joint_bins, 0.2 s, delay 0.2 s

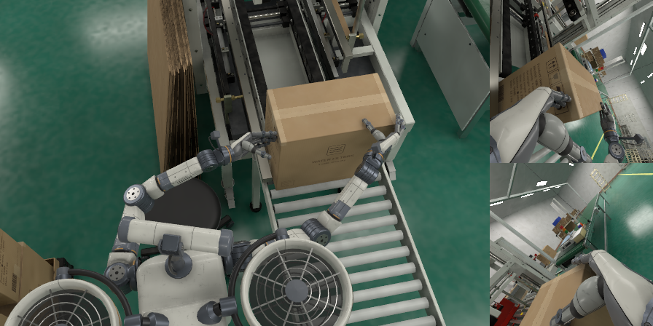R joints 26 69 34 56 -126 36 -112, 432 -747 981, 100 -5 -6, -5 -100 1, 96, tips 17 -11 123, 21 106 124, 4 110 125, -12 113 119, -27 110 99. L joints 86 -11 -73 70 71 -24 113, 409 -351 972, -37 -93 5, -88 37 28, 96, tips 15 12 123, 21 -105 124, 3 -103 125, -13 -107 122, -28 -104 102. Torso joints 326. Camera -412 -123 2335, 49 -8 -87, -18 -98 -1

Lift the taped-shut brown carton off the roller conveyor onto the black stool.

110 112 176 146 129 152 105 255 127 127 128 128 128 128 127 126 128 128 126 129 128 128 129 120 132 125 157 78 122 176 255 128 128 128 128 128 128 128 126 128 128 128 128 128 128 128 136
